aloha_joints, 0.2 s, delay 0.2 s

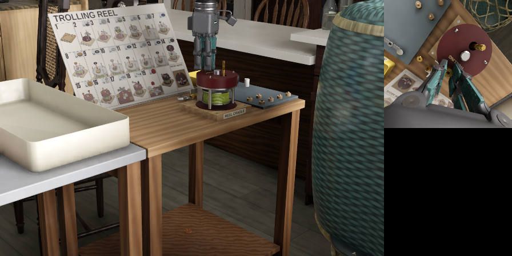R joints 163 -13 5 114 15 -47 158, 638 -100 130, 1 0 -100, -34 94 0, 16. Torso joints 438. Camera -363 1101 473, 62 -71 -33, -75 -66 1
[2.837, -0.229, 0.083, 1.995, 0.265, -0.827, 2.762, 0.14, 0.438]

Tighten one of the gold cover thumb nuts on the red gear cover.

[2.818, -0.097, 0.175, 1.995, 0.046, -0.802, 2.372, 0.25, 0.438]
